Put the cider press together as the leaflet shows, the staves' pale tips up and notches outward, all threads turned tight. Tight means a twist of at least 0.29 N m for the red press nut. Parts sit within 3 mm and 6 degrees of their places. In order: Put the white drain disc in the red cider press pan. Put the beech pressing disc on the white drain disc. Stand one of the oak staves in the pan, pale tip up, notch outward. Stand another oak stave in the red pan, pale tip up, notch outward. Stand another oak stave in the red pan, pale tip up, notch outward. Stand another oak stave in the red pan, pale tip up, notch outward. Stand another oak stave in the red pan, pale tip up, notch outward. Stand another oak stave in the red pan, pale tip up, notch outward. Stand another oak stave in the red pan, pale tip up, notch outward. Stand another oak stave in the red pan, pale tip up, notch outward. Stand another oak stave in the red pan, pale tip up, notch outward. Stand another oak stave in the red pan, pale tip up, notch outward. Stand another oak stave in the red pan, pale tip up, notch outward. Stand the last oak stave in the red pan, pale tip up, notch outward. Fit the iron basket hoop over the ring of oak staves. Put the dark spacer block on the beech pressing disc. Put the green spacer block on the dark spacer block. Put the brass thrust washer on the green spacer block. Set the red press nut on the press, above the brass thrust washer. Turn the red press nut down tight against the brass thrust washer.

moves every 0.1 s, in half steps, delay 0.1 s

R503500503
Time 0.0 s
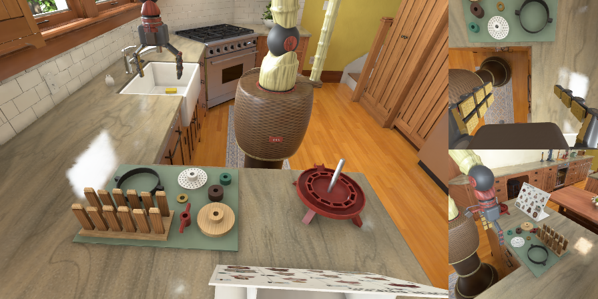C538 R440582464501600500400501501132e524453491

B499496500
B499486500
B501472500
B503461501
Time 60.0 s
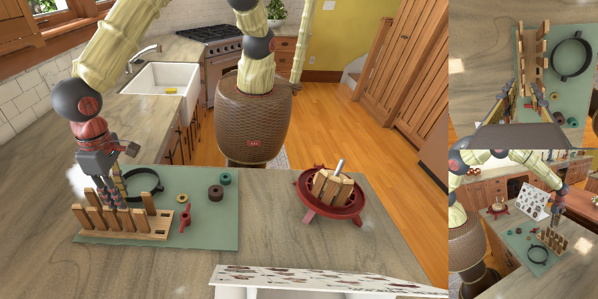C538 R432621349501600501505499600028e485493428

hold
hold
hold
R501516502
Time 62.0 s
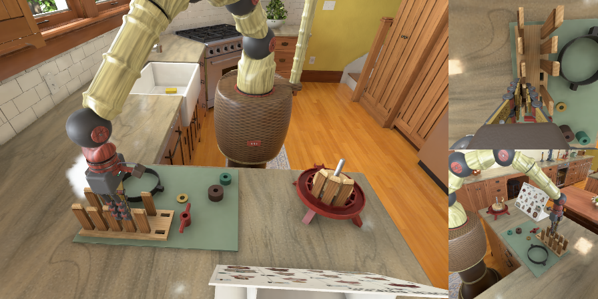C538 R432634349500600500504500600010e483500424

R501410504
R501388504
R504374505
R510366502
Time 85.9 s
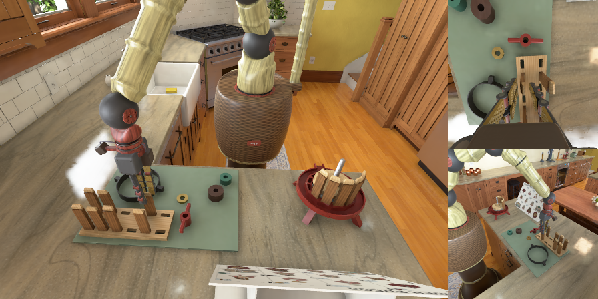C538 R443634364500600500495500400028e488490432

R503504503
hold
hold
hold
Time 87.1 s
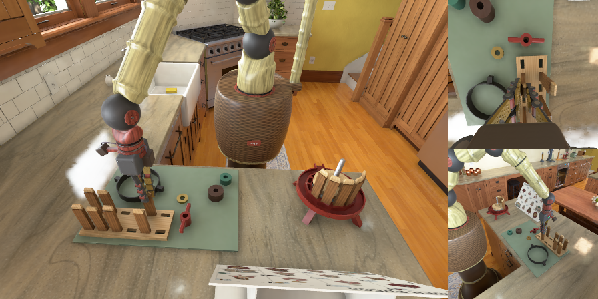C538 R443633364500600500496500400010e488490432

R504414505
R509402505
R523406507502498499500
R559428509502492499500
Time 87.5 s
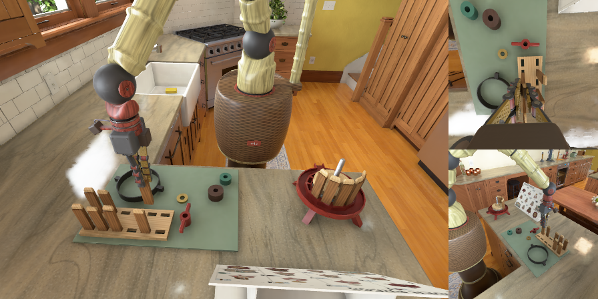C538 R444615364499600499496499400010e493481438

R596460517502484499500
R621484522500470500500
R631494522500458500500
R634498522502450499500
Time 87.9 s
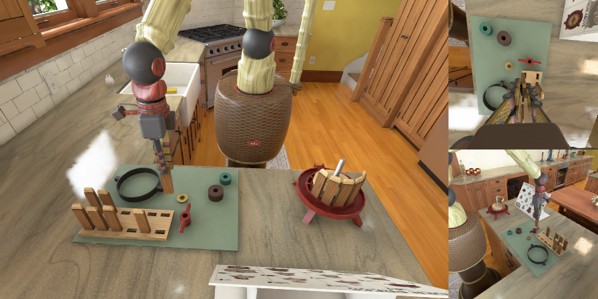C538 R463607367499600499511499401010e504471444

R634500522502448499500
R633498523502446499500
R633500523500444497500
R634498522500444497500
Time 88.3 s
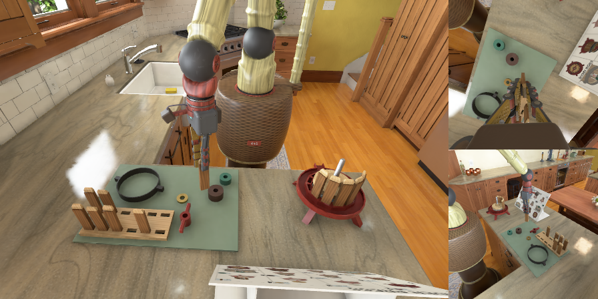C538 R490607371498600500547501412010e517466449

R634500522500444497500
R637500522502444499500
R636500521502444499500
R636498521502444499500
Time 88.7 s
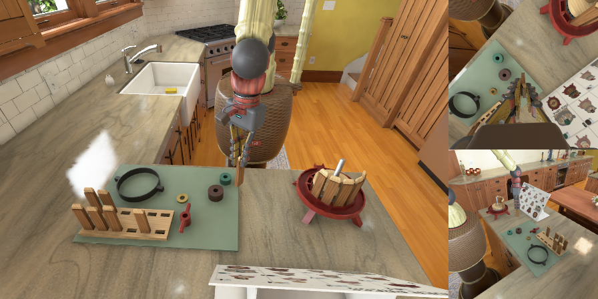C538 R517607376498600500577501436010e528462454

R635500524502444496500
R635500524502446496500
R635500524500446497500
R637500522502452499500
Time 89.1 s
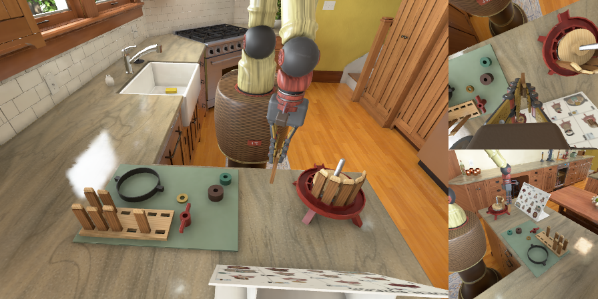C538 R544607380499600500595501470010e538461457

R634504522500460497500
R620520518500474497500
R598536516500486497500
R560548510500494497500
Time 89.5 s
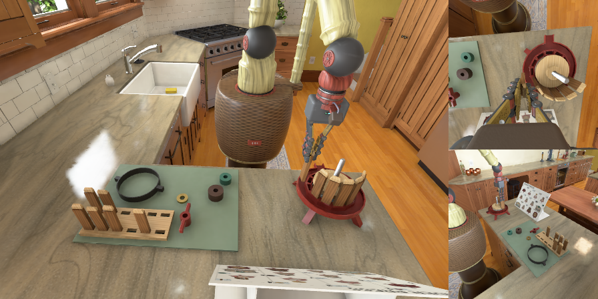C538 R568609383498600500600502494010e548461458

R528546506500498497500
R507530502
hold
R503502503
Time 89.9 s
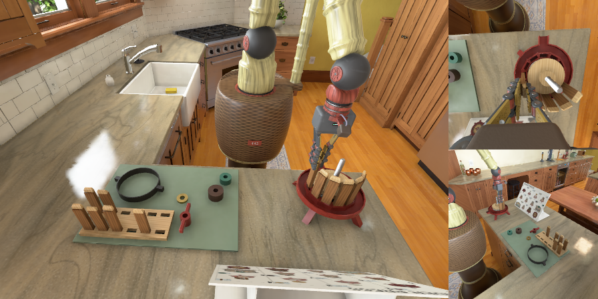C538 R573616384500600501600500496010e553465453

hold
hold
hold
hold
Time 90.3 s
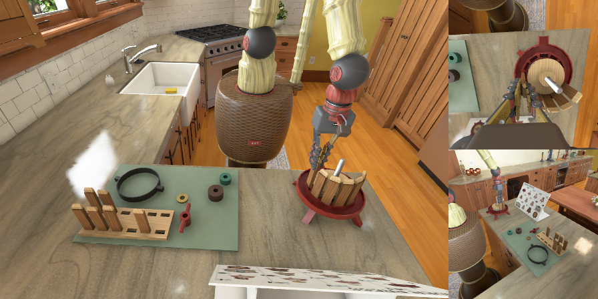C538 R574616384500600500600500496010e553465453

hold
R504500505
hold
hold
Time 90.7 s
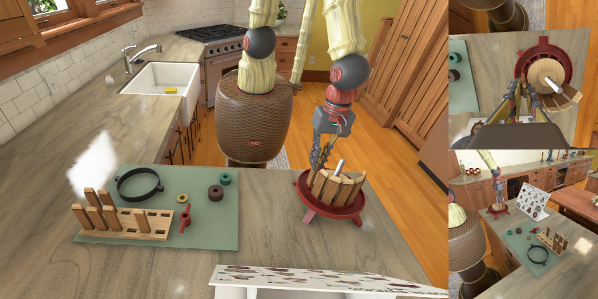C538 R574616384500600501600500496010e553465453

hold
R506504501
R507506499
R510510500
R508510501
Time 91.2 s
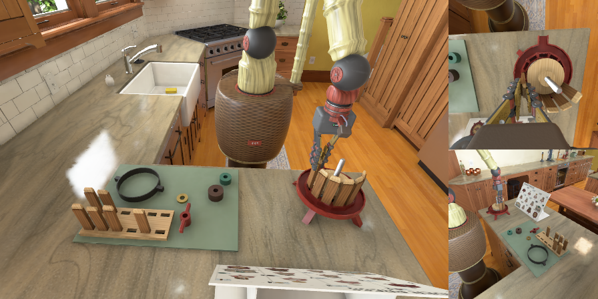C538 R574617384500600501600500496010e553466452

R505512503
R503512503
R503512503
R503512503
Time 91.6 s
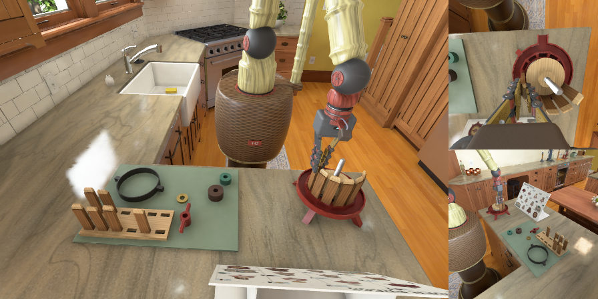C538 R575619384500600501600500496010e554467451

R503512503
R503514503
R503512503
R503512503
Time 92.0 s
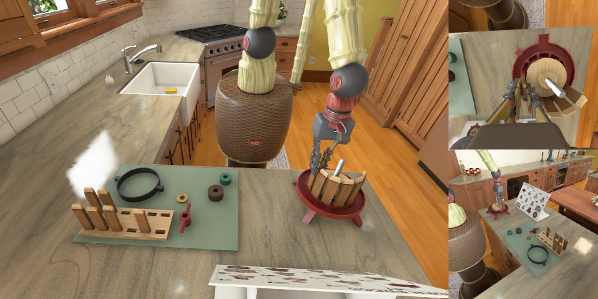C538 R575621384500600501600500496010e554468449

R504512502
R501502504
R503502503
hold
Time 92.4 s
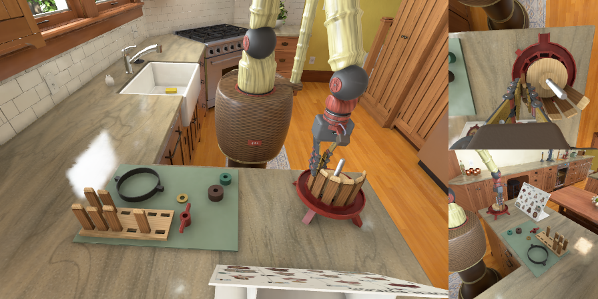C538 R575622384499600500600501496010e555469448

hold
hold
hold
R503502503499500498514
R504502502
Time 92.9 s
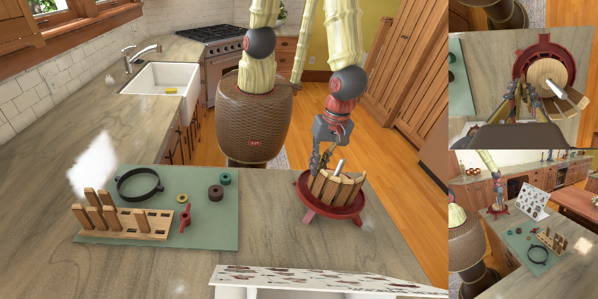C538 R575622384499600501600501496010e554468448

hold
hold
hold
hold
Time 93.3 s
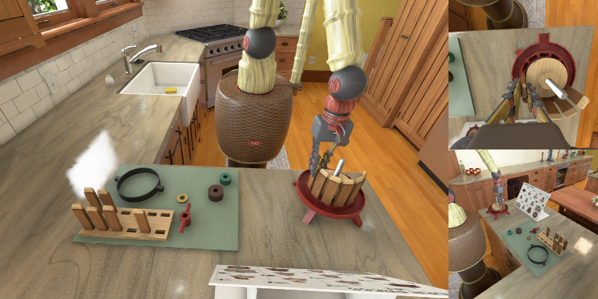C538 R575623383500600500600500496016e554469448

R503498503
R503482503
R503458503
R503426503
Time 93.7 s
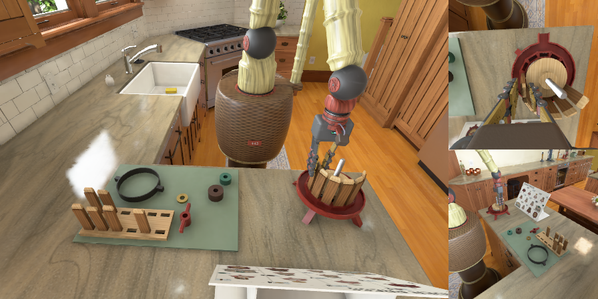C538 R575621384500600501600500496024e554468449

R498404504
R476404499501510502500
R443422490501522502504
R410458481501544502500
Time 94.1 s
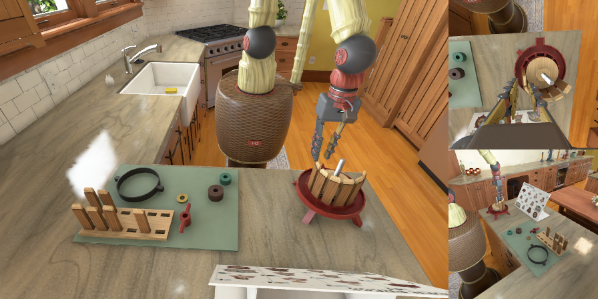C538 R573604383500600500600500494024e550460460

R386490474500568500500
R382512475501590502500
R387518479501604502500
R395520482500610503500
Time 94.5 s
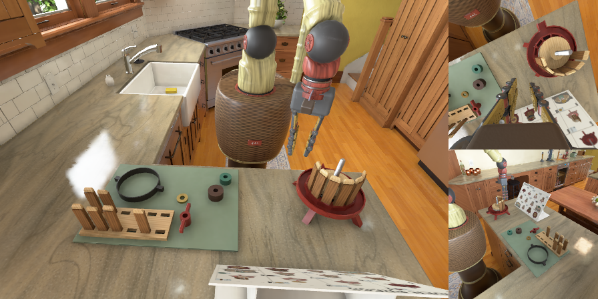C538 R552599378501600500588499452028e541458461

R398520483500612503500
R400518481500612503500
R400520481500612503500
R398520480500610503500
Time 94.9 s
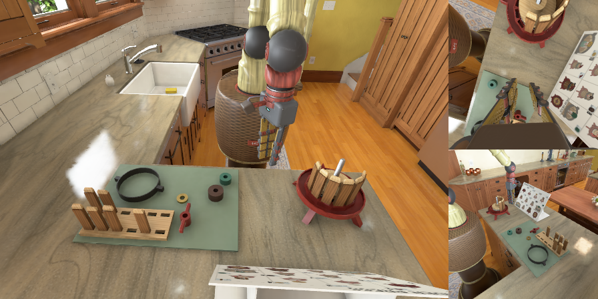C538 R531603374501600500529500404028e534461456

R398520480500610503500
R398520480498612501500
R400520481498612501500
R400518481500612503500
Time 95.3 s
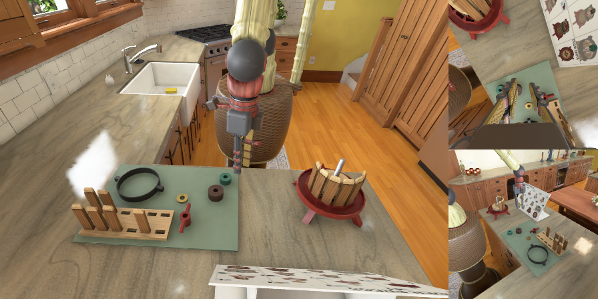C538 R510607369501600500454501411028e526464450

R400518481500610503500
R400520481500610503500
R400520481498610501500
R400518481498610501500
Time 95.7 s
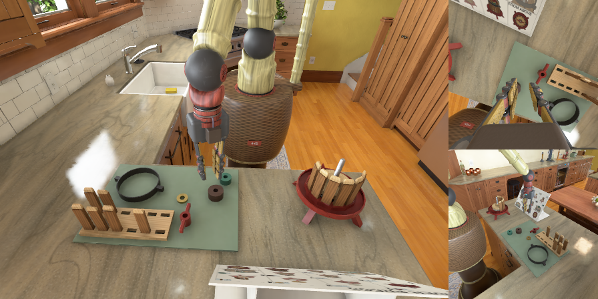C538 R489611365501600500405501470028e516469444

R400518481498610501500
R400518481500610500500
R400518481500612500500
R400520481500610503500
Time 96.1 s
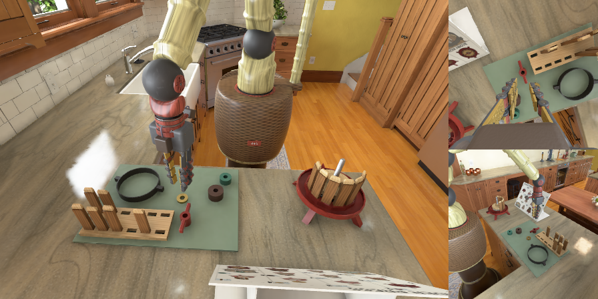C538 R469614360501600500411501546028e505475438

R400520481500608503500
R390520479498602501500
R381520478498594501500
R381522478498570501500
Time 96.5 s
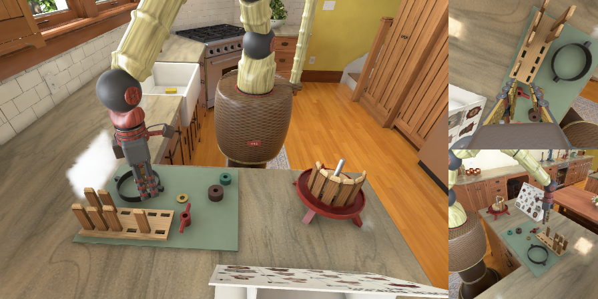C538 R447618355501600500467500595028e493484433

R391520480500544503500
R416516486500522503500
R443510490
R472504497
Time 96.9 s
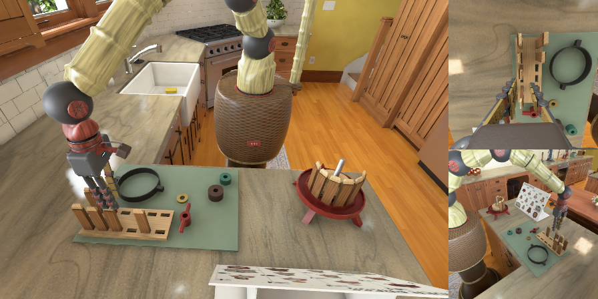C538 R424622350501600501504499600028e481496428

R491500502
R500498503498500501500
hold
R501500502
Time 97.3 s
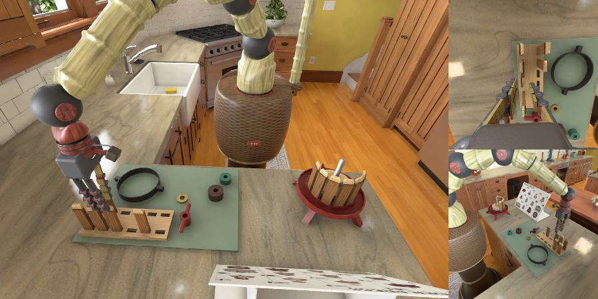C538 R420623350500600500505500600028e479499427

R504514502
R504528502
R505542503
R503546503498498501500
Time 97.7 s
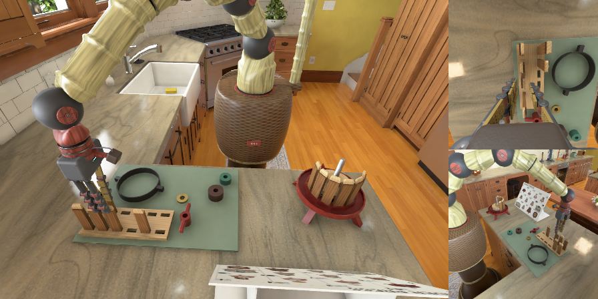C538 R421626350500600500505500600028e478500426

R504542502
R504534505498500501472
R504520505
R504506505500500500500
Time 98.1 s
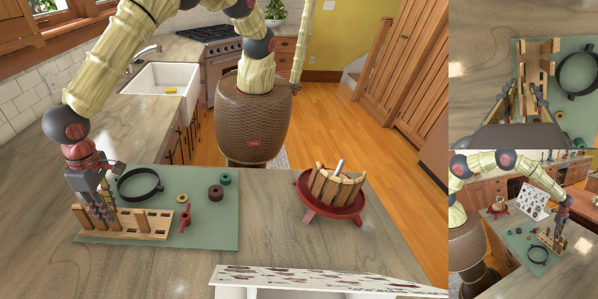C538 R421634349500600500504500600028e477505425

hold
hold
hold
hold
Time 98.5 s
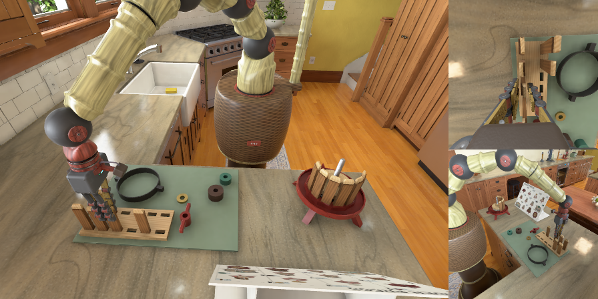C538 R421635349500600500504500600016e477505424

hold
hold
hold
hold
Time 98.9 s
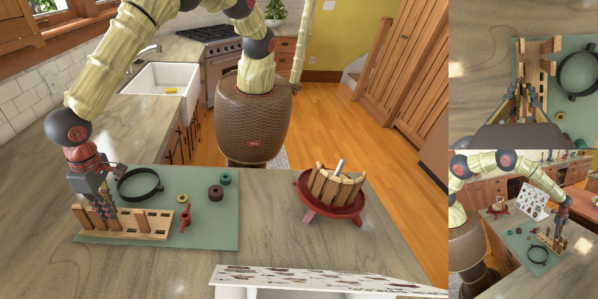C538 R421635349500600500504500600010e477505424

R501482504
R501462504
R501430502
R504410505
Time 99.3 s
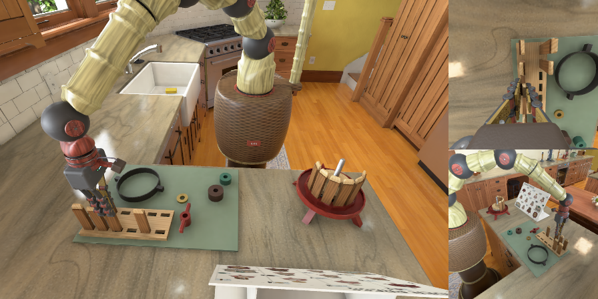C538 R421630350500600500504500600010e477503425

R507386502
R515374506500498500500
R546382509500494500500
R582402515502490499500
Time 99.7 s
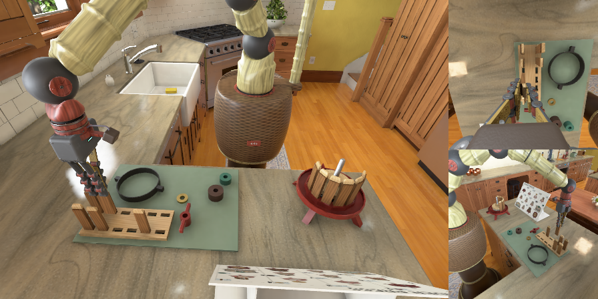C538 R423608350499600499503501600010e482491430

R614434523502486499500
R628456524502480499500
R637476525502472499500
R638482524502466499500
